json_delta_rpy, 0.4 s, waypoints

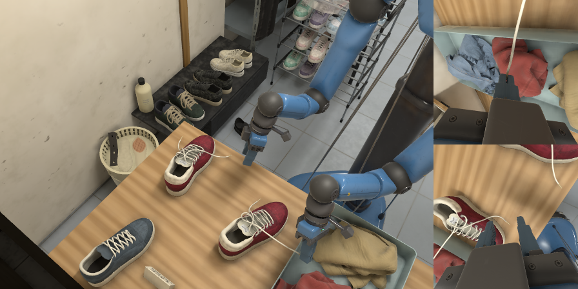R 541 -165 1004, 31 3 -95, -59 -78 -21, 40. L 609 196 995, 38 36 -85, -91 -3 -41, 2. Base. Camera 1045 342 2039, -35 -47 -81, -82 57 2

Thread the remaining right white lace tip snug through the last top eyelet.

{"right": {"position": {"x": -62.4, "y": -43.6, "z": 23.3}, "rotation": {"roll": -12.7, "pitch": -5.5, "yaw": 25.1}}, "left": {"position": {"x": -6.2, "y": 33.5, "z": 4.6}, "rotation": {"roll": -1.3, "pitch": 0.0, "yaw": 0.1}, "grip": 0.00}, "base": {"forward": 0.0, "left": -0.1, "turn_left": 0.0}}
